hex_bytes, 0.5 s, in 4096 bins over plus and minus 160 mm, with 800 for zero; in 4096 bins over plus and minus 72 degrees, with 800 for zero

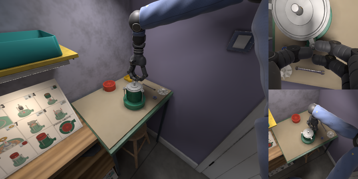R 21 378 621, -2 99 -11, -80 5 60, 0, tips 0 -12 158, 15 11 160, -15 8 159. Base. Head -8 36. Camera 534, 0 59 80, 100 0 0

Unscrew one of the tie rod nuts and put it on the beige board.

8278557F27FD7F61F6FFF8008008008007F47F8800800800800800800800800
